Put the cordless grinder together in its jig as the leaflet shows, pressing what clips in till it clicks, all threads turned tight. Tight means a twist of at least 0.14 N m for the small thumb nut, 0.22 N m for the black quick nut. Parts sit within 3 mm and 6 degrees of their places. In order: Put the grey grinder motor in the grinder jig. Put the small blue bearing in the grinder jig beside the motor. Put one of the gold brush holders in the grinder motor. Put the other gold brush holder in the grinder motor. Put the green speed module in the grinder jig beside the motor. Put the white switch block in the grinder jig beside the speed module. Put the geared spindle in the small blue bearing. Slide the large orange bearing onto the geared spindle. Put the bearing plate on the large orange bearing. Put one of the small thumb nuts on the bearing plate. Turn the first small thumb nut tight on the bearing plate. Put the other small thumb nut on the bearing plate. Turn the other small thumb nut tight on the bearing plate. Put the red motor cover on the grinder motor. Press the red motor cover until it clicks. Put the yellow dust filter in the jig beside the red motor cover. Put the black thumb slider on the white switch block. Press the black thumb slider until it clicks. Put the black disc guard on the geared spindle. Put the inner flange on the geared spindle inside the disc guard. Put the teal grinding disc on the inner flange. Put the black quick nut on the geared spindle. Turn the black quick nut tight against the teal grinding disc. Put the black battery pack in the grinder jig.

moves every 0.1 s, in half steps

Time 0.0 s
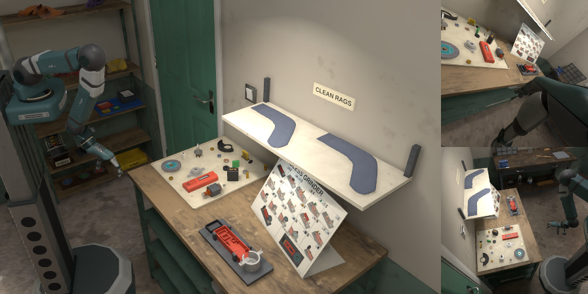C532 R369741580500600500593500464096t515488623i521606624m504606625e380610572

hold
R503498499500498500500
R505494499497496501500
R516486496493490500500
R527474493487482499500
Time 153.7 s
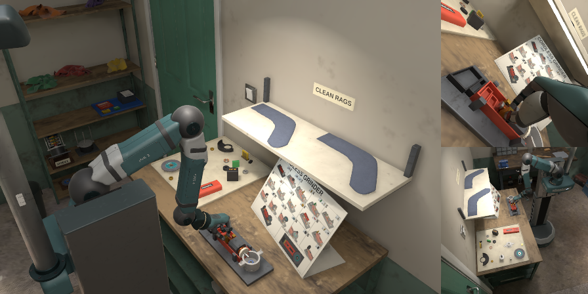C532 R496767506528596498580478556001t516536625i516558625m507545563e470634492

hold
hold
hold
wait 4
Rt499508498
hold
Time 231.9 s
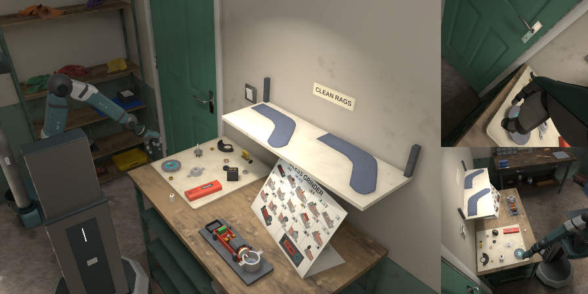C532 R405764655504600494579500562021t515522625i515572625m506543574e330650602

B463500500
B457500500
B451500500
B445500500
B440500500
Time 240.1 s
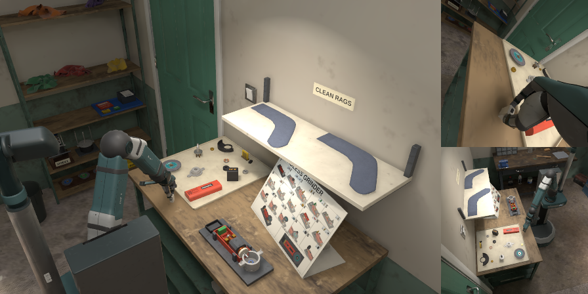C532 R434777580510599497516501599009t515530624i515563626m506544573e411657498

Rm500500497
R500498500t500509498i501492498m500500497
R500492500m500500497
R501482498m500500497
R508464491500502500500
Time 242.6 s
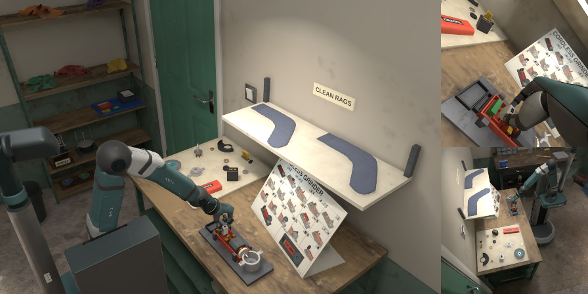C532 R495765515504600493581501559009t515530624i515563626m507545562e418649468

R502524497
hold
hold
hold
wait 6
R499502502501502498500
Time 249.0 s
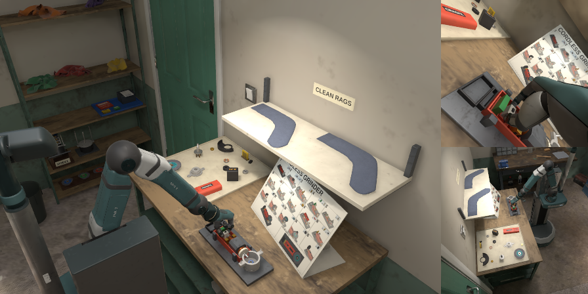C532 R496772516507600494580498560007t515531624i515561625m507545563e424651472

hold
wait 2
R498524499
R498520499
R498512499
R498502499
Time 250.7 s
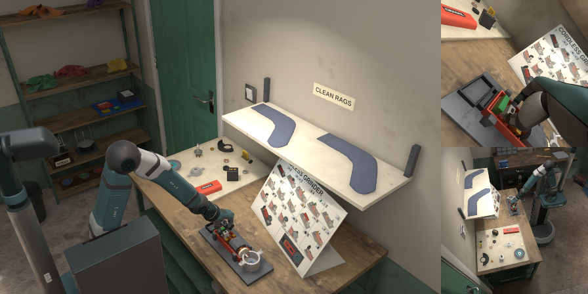C532 R496772516506600493580499560007t516531624i515561625m507545563e423651471

Rt500497500i500503500
Rt500496500i500505500
hold
Ri500502500
R498500499t500498500
Rt501497500
R500498500
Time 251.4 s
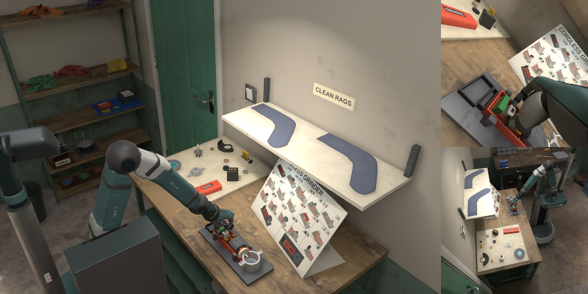C532 R496772516506600493580499560013t515527624i515566625m507545563e423651471

R500494500t501496500
R500488500
R500484500t500498500
R500484500t499500500m500499502
R500490500t499502500m500499506
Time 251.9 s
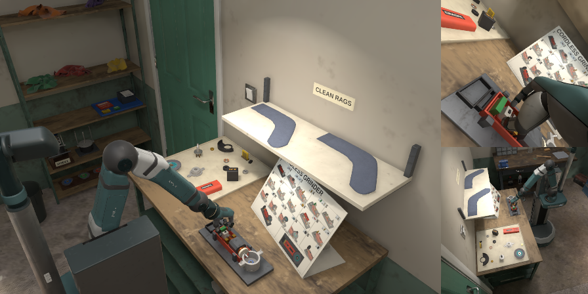C532 R496769516506600493580499560017t516524624i515566625m507545563e421650470

R500496500i500501500m500498507
Rm500498505
Rm500499504
hold
hold
R500492500m499501502
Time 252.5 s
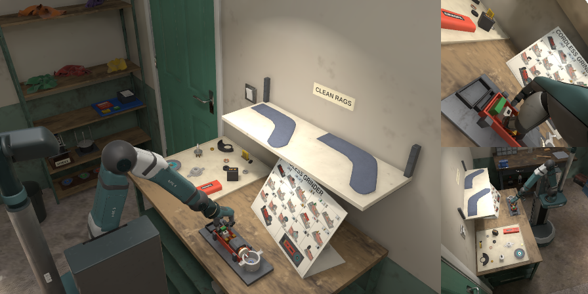C532 R496769516506600493580499560014t515526624i515568625m507542572e421650470

R496484502
R484472518500494500500
R470466538500488500500m500501502
R453476563500480500500
R440490580500476500500
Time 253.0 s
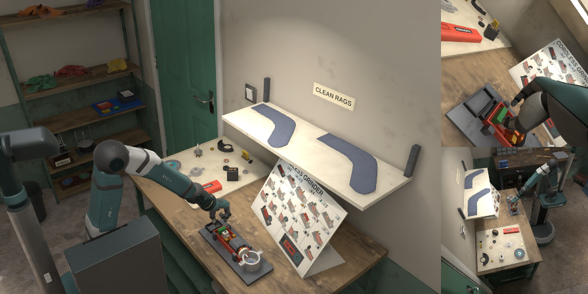C532 R490763522507600494575499566015t515526624i515568625m506543574e415649469

R432500589502474501500
R430502593501474503500
R427502594501472503500
R426502595502472501500
R425502597502474501500
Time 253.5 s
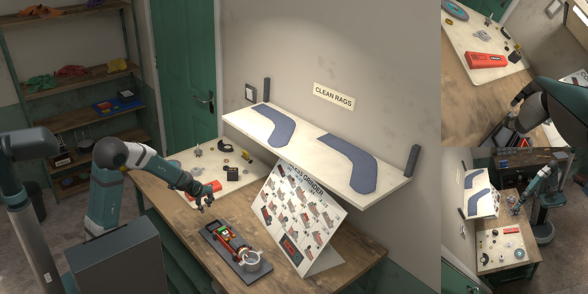C532 R474763545507600495558500582015t515526624i515568625m506544574e414649474

R425502597502474501500
R423504596501474503500
R424502594502476501500
R424502594502476501500
R425502593502478501500
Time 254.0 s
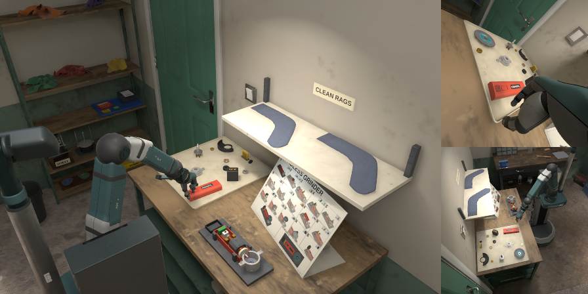C532 R456763568507600497539500592015t515526624i515568625m506544574e413652484

R429502586501480503500
R437502576501484503500
R456502553502490501500
R474500531502494501500
R487500513
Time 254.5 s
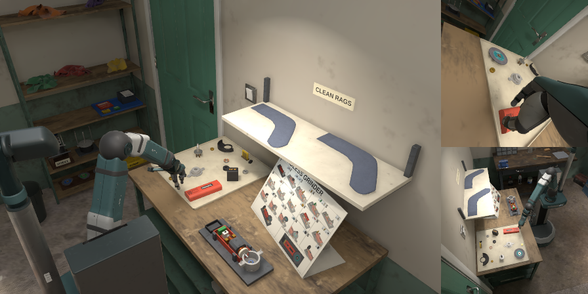C532 R444764584507600498527500596015t515526624i515568625m506544574e412655492

hold
hold
hold
B501500500
B508500499
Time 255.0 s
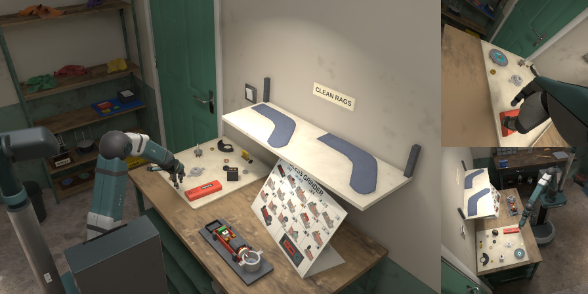C532 R443764585506600498527500596015t515526624i515568625m506544574e412655493

B522500498
B538500497
B551500497
R499500502 B559500496
B562500495
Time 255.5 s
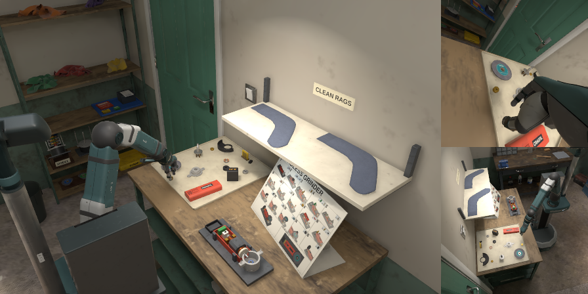C532 R432764603506600498528500596015t515526624i515568625m506544574e401655509

B559500495
B551500496
B539500497
B524500497
B509500496
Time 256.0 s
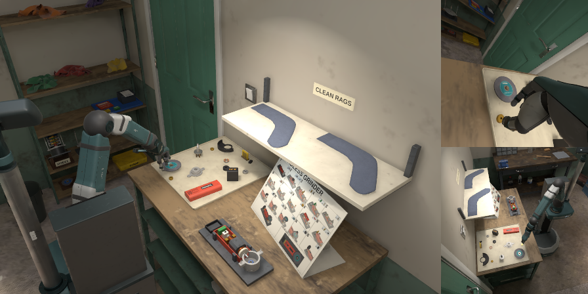C532 R422764620507600498529500596015t515526624i515568625m506544574e389655528

B500500489
B498500476
R500500500 B500500459
R502502501 B500500446
B500500435
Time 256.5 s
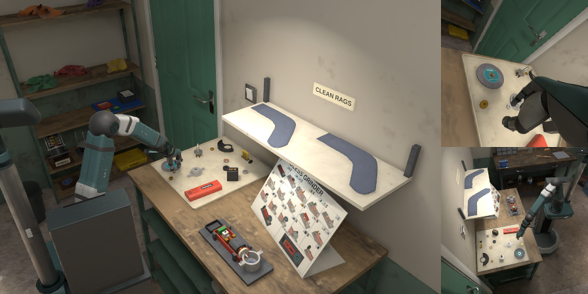C532 R440764613506600497541500591015t515526624i515568625m506544574e394655527

B500500428
B500500423
B500500423
B500500427
B500500434
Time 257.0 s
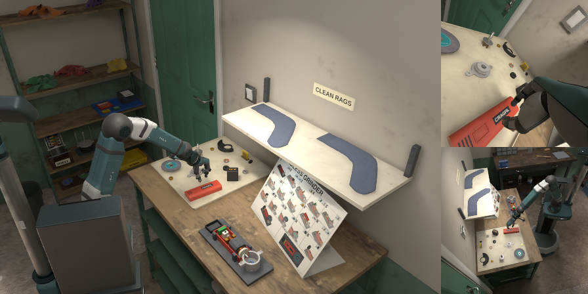C532 R470764595505600496562500579015t515526624i515568625m506544574e406655523

B500500443
B500500455
B500500469
R500500500 B500500485
R497500501
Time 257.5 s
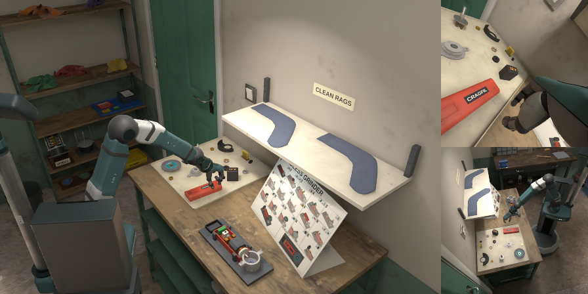C532 R486764582505600495572500569015t515526624i515568625m506544574e412655519

hold
hold
hold
R498500508500498500500
R493498519500496500500
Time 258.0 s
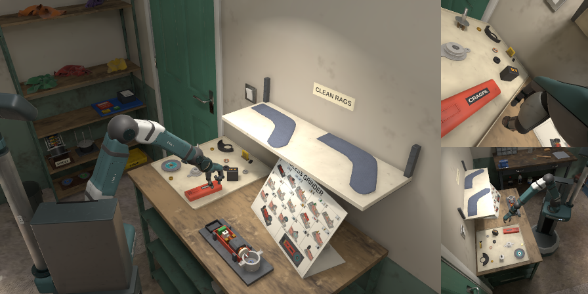C532 R485764582505600495572500570015t515526624i515568625m506544574e411655519

R485498547500490500500
R479496574500486500500
R472496596500482500500
R466494606500480500500
R463494611500480500500
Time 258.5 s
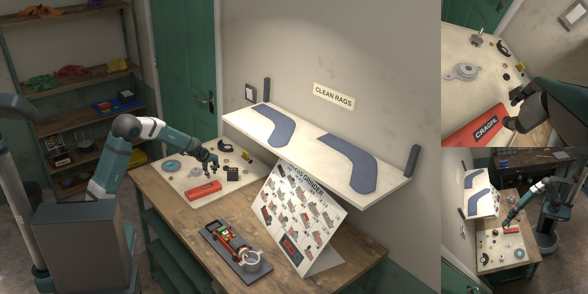C532 R479762604505600495561501579015t515526624i515568625m506544574e412658527

R464494614500482500500
R464496614503482499500
R464496614503482499500
R463494611503484499500
R463494611500484500500
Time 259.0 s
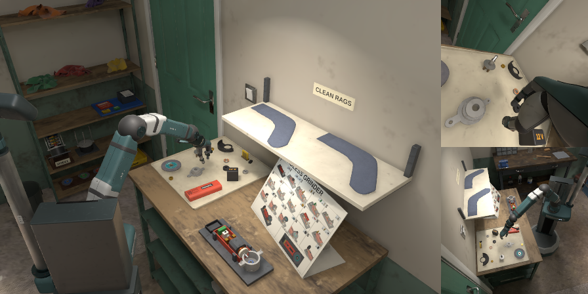C532 R471761632506600496548500588015t515526624i515568625m506544574e413666541

R463494611500486500500
R465496612500486500500
R465494612503486499500
R464494609503486499500
R467494601503488499500
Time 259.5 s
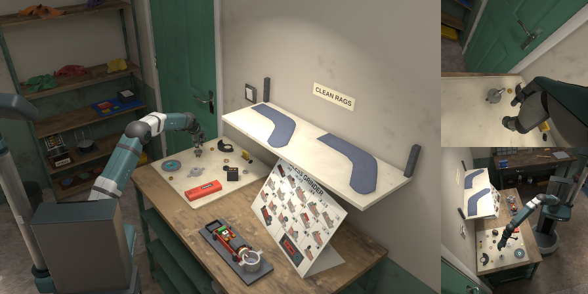C532 R463760660506600497537501593015t515526624i515568625m506544574e414681556

R472496588503490499500
R479498562
R488498535500496500500
hold
hold
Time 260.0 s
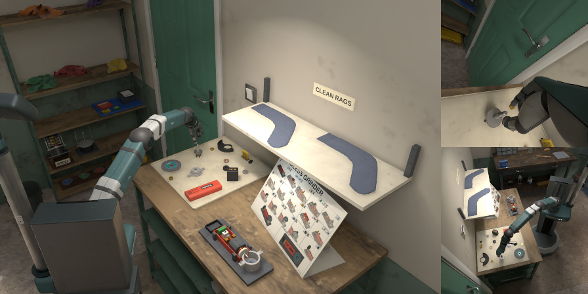C532 R459759671507600497533501594015t515526624i515568625m506544574e414693565

hold
hold
hold
R500500500
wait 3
R500504500
R500510500
R500518500502502501500
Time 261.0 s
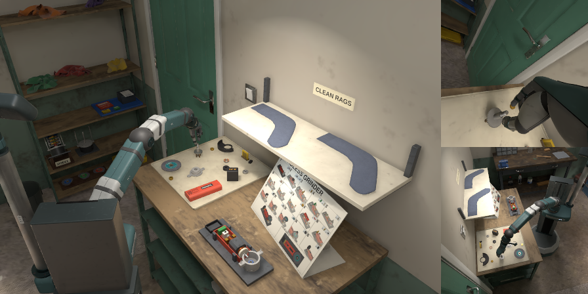C532 R459760671507600497533500594015t515526624i515568625m506544574e414693565

R500524500
R500528500
R500528500
R500526500
R500524500
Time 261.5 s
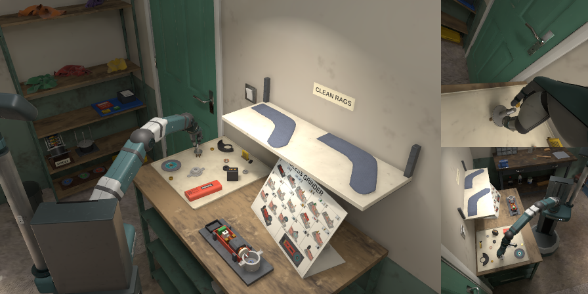C532 R459767671506600498534500594015t515526624i515568625m506544574e414695565

R500520500
R500512500
hold
hold
R500500500t500504500i500496500
hold
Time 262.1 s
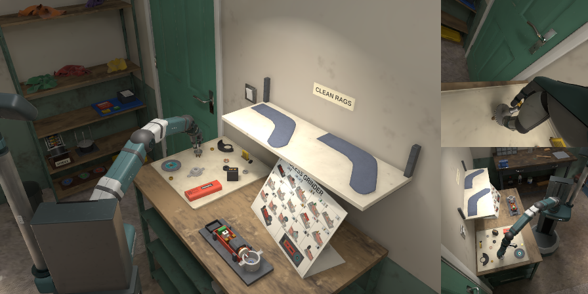C532 R459770671506600498534500594013t515527624i515566625m506544574e414696566

Ri500496500
Rt500503500i500495500
Rt500503500
Rt500503500i500495500
Rt500503500i501495500
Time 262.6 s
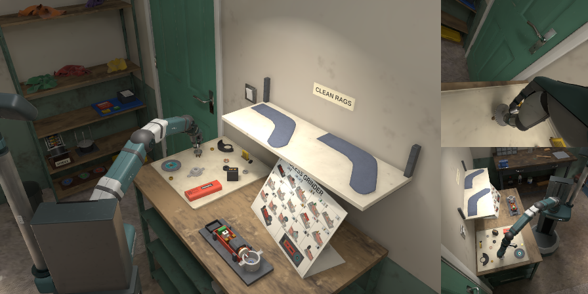C532 R459770671506600498534500594005t516532624i516560626m506544574e414696566

Rt500503500i501495500
Rt500501500i500498499
Rt500505499i500495498m500500498
Rt500509497i501491496m500500497
Rt501511496i502489496
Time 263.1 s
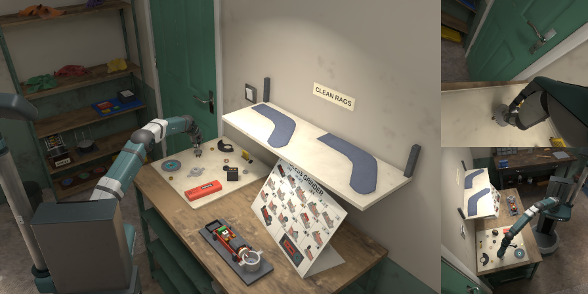C532 R459770671506600498534500594003t515533624i516557625m506544572e414696566

Rt501512496i502489496m500500497
Rm500500497
R500498500m500500497
R500490500i502488496m500500497
R500480500m500500497
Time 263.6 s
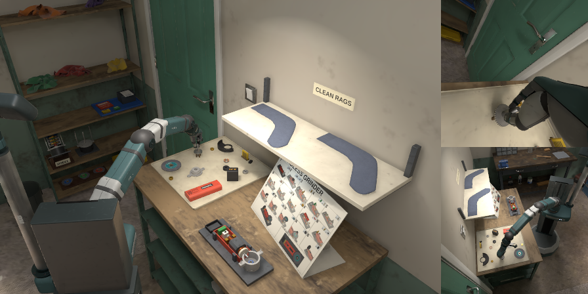C532 R459769671506600498534500594003t515533624i516557625m506544569e414696566

R500458496t502512496m500500497
R503442488m500500497
R511440462500504500500
R522456434500508500500m500500497
R529476410500510500500
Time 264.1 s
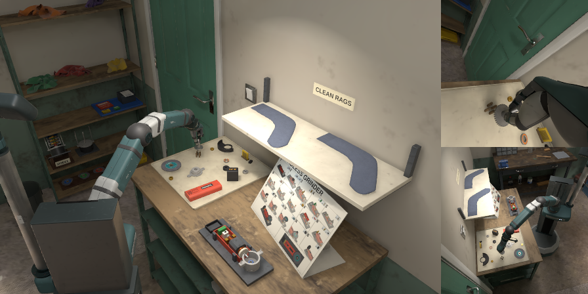C532 R462757662506600498537499593002t516533624i516557625m506544564e413685560

R535488397500512500500
R536496391499514502500
R537496389497514501500
R538496387497514501500
R538496387498514499500
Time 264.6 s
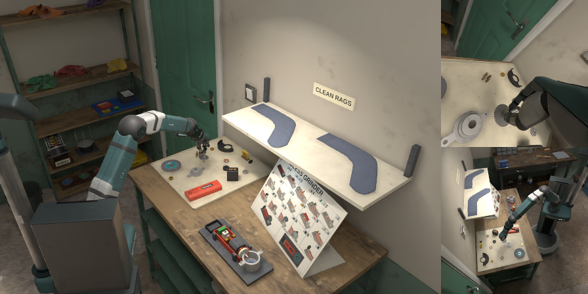C532 R471756634506600497548499588002t516533624i516557625m506544563e413668543

R538496387500516500500
R537496389500518500500
R540496388499518502500
R540498388497518501500
R540496388497518501500
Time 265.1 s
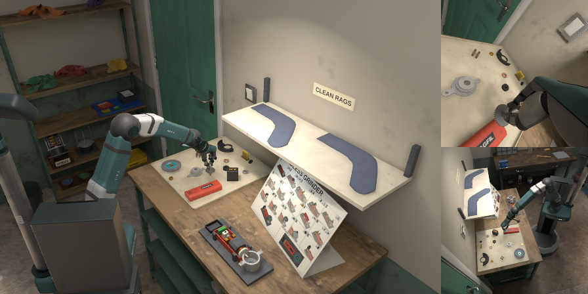C532 R479756606505600497561499579002t516533624i516557625m506544563e411658528

R538496387499520502500
R538496387500522500500
R538496387500522500500
R541496387498522499500
R541496387497522501500
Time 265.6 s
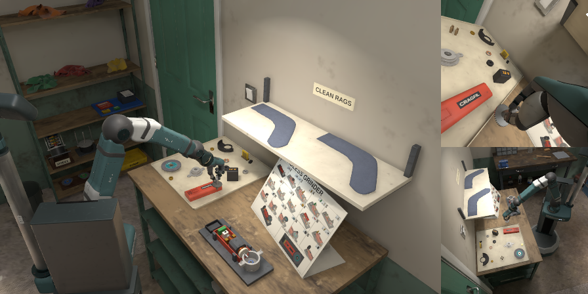C532 R488755578505600496575499566002t516534624i516557625m506544563e408653516

R541498387497524501500
R539496386500524500500
R539496386500526500500
R540496384498526499500
R540496384497526501500
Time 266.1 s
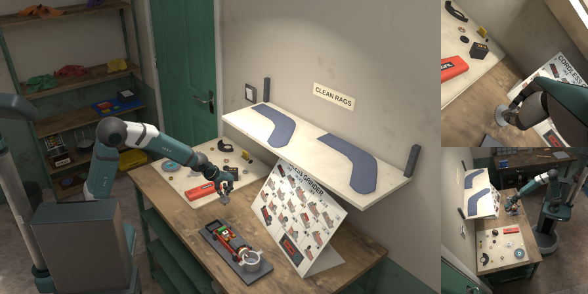C532 R497755550503600495588500548002t516534624i516557625m506544563e406651507

R540496384497526501500
R539496386498526499500
R540496384498526499500
R540496384498526499500
R538496383499526502500
